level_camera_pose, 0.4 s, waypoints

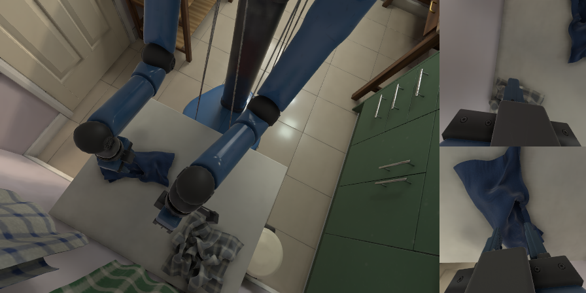R -252 677 148, 0 100 -3, -26 -3 -97, 46. L -105 590 -33, -40 85 -35, 39 50 77, 0. Base. Camera 1521, 8 95 30, 100 -8 0
R437669287500600497474497403046 L474648242460585465539550577000 B500500500

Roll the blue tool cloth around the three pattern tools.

R436671291500600500492500400084
